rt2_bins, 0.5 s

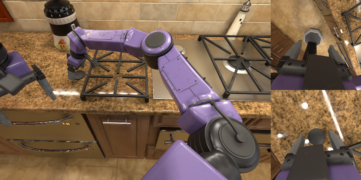R 717 -221 26, 32 19 -93, 50 -87 0, 86. L 424 -7 248, 0 0 -100, 0 -100 0, 94. Camera 106 -53 542, 47 -44 -76, -69 -73 0

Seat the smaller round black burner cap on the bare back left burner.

0 129 128 123 128 128 128 21 128 128 128 128 128 128 0
